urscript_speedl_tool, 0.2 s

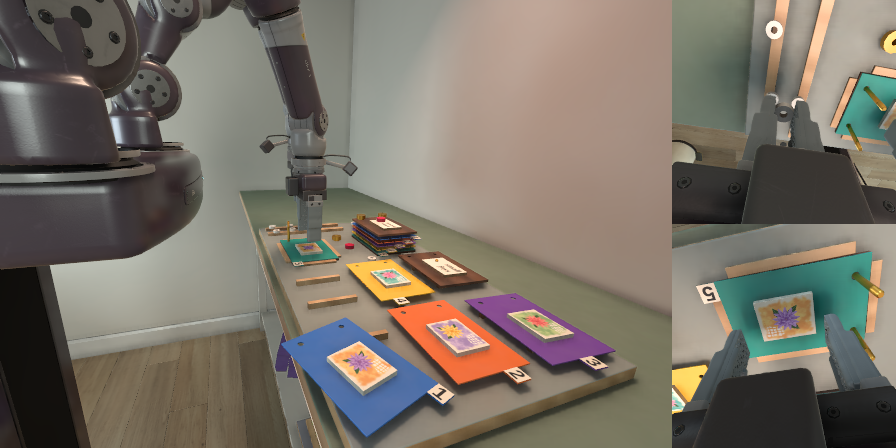R -53 190 646, 1 100 1, -34 0 94, 71. L -91 152 823, 1 100 0, 33 0 -94, 17. Base. Camera 261, 1 26 97, 100 -3 0

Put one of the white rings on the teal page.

speedl(in_tool([-0.047, -0.094, -0.100, 0.00, -0.01, 0.34]), a=5) # right
rq_move(58) # right
speedl(in_tool([-0.090, 0.186, -0.034, 0.00, 0.00, 0.00]), a=5) # left
rq_move(218) # left
set_base([0.000, 0.000, 0.00])
